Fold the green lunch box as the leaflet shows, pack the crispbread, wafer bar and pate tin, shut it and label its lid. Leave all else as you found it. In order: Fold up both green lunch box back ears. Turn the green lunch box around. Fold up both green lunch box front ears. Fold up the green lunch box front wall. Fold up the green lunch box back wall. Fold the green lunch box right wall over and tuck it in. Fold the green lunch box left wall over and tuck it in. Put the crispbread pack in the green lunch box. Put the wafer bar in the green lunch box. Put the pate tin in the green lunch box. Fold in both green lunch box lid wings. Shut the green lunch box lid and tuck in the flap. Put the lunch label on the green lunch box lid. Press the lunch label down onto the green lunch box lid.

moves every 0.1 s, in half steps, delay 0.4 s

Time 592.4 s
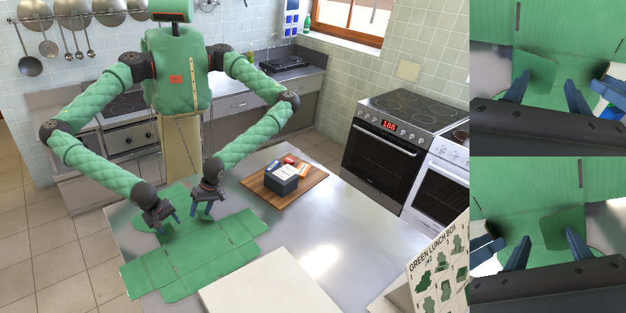C534 R438723454527595517420532448060e320652518 L468723474473595482421468448060e563644580

R485520487482500527500 L559448570507500489500
R494512494489500519500 L562466582507500491500
R498504500 L563482588506500494500e550486547
L563492590505500492500e550490551
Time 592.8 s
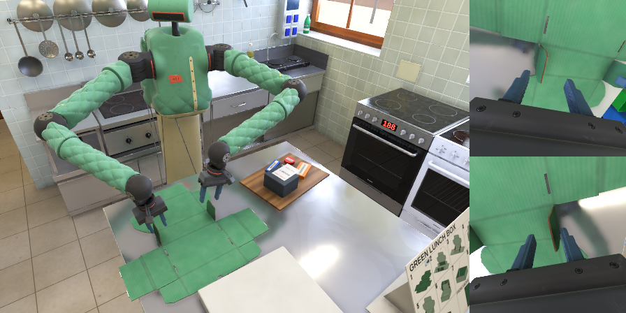C534 R429720448509599506417511446042e320646516 L479708483482598488418478447060e570631585

Re518504495 L563490592505500492500e546488551
L561492592507500491500e546490555
L561492588507500491500e542490553
L553492572506500494500
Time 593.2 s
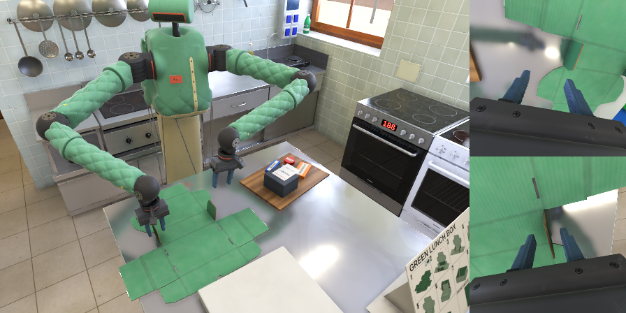C534 R428723447501600501416502446042e322645516 L490704497487599491417484446060e580627593

L540494553504500496500
L520500531
L507498512502500498500
R500496502
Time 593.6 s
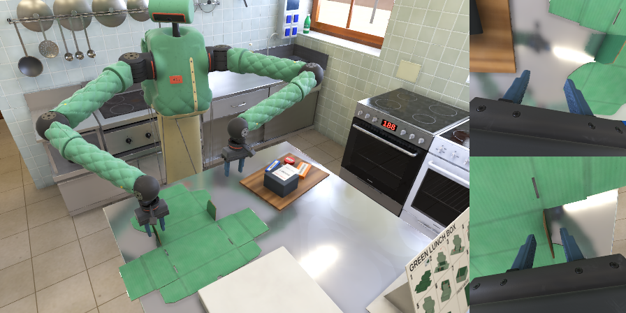C534 R428722447501600501416502446042e322644515 L503702517493600495417492445060e593622609

hold
R500496504500500500478
R500500504498500502500 L500496504
R502504502498500502460
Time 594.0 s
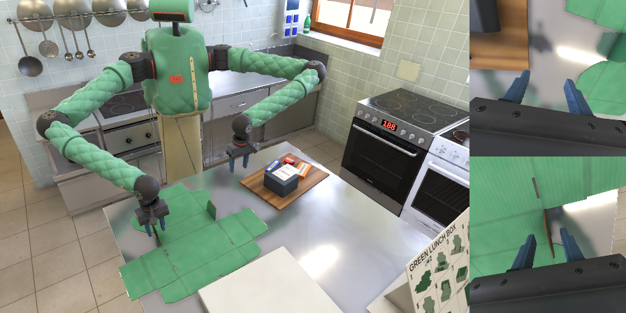C534 R428723447501600501416502446042e322644515 L506703520495600497417494445060e595622612

R502504502498500502470
hold
hold
hold
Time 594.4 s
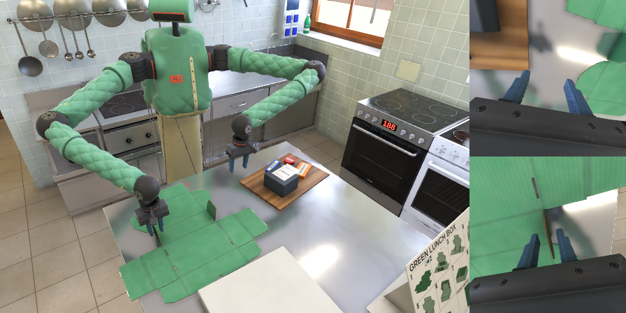C534 R428723447501600501416501446008e323645515 L506703520495600497417494445060e595622612

hold
R491498509500498500500
R481498515498494500500
R473496520498486500500
R473498520500480500500
R477498514500468500500
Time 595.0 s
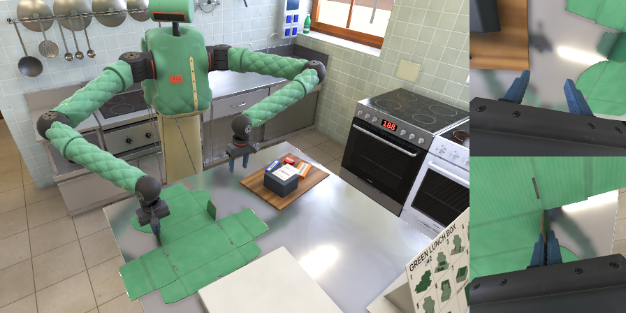C534 R428723447500600500416500445002e322645516 L506703520495600497417494445060e594622612

R484498505500458500500
R500498498500450500500
R511498491498444500500e533498486
R523496488498442500500e543502483
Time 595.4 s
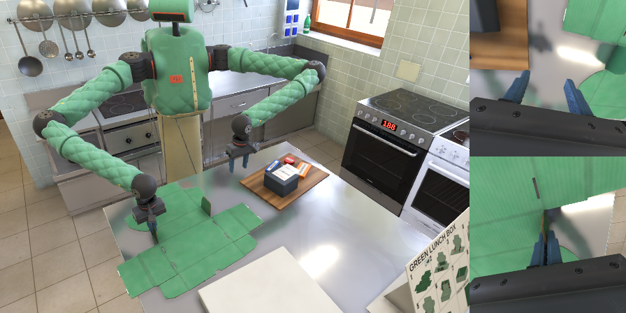C534 R423723450500600500423500436002e317644518 L506703520495600497417494445060e595622612

R531496488498442500500e547506483
R539498489500442500500e557512480
R547496491500442500500e561508480
R552496494500442500500e565508479
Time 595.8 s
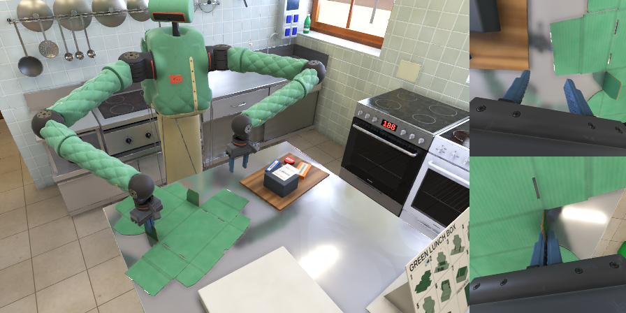C534 R423723449500600501447501415002e318644517 L506703520495600497417494445060e595622612

R556496498498442500500e567506479
R558496502498442500500
R561496508500444500500
R557498514500444500500
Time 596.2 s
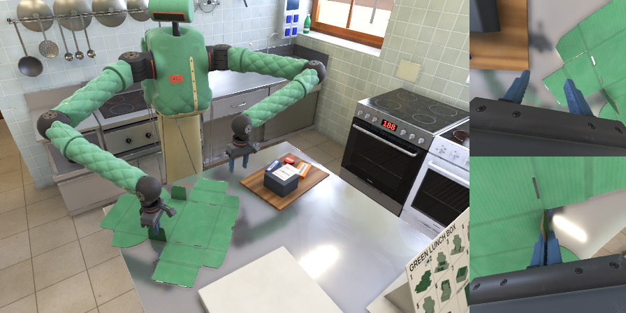C534 R430723446500600501486501401002e325644514 L506703520495600497417494445060e594622612

R556498522500442500500
R552498530500440500500e549506490
R547498535500442500500e545500491
R541498541500444498500
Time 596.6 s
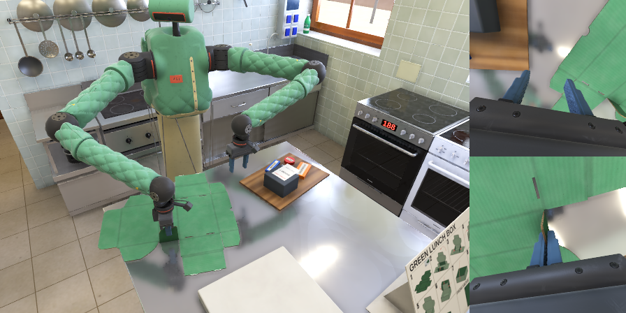C534 R442723446500600500527500404002e335644511 L506703520495600497417494445060e594622612

R540498547500444498500
R534498550500444500500
R532498552500442500500
R528498554500442500500e524504496
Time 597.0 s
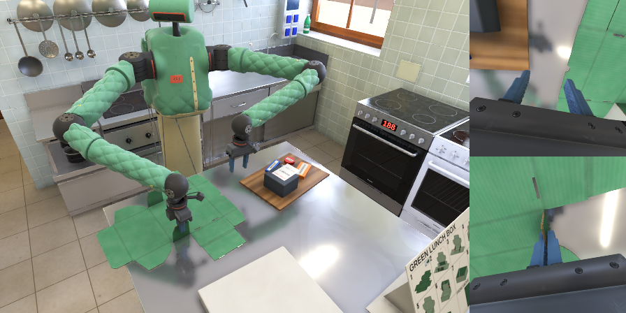C534 R453723452499600500569500427002e343643510 L506703520495600497417494445060e594622612

R526498554500444500500e524502496
R524498552500444500500e524504496
R524498550500442500500e526508496
R523498544500442500500e528508496
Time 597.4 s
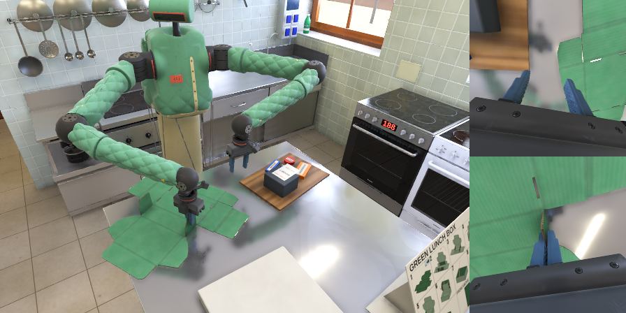C534 R461723462500600500592500462002e345643509 L506703520495600497417494445060e594622612

R523498540500442500500e528506496
R522498530500446500500
R522498522500452500500
R523498510500460500500
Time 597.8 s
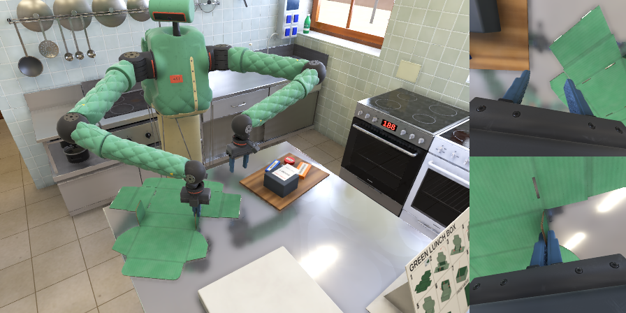C534 R466723473500600500600500502002e347642509 L506703520495600497417494445060e594622612

R524498500500468500500
R520498497502478500500
R516498495502486498500
R508498497500492498500
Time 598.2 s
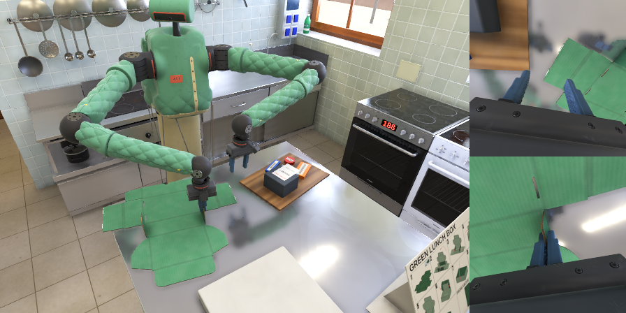C534 R470723478499600500592501539002e350642508 L506703520495600497417494445060e594622612

R502498500500498500500
hold
hold
R498498502500500500520
